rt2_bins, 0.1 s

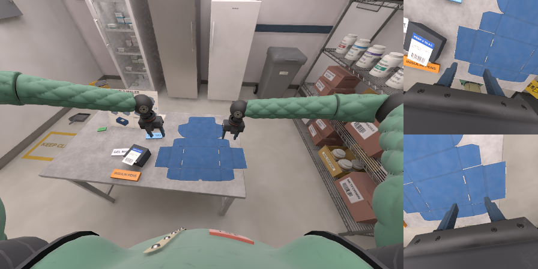R 652 -162 199, 0 8 -100, -2 -100 -8, 60. L 638 250 238, 0 -7 -100, -1 -100 7, 60. Base. Head 0 49. Camera 143 1 813, 65 0 -76, 0 -100 0

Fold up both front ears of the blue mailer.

0 125 128 106 128 128 128 115 128 117 108 127 128 128 115 128 128 128 128 128
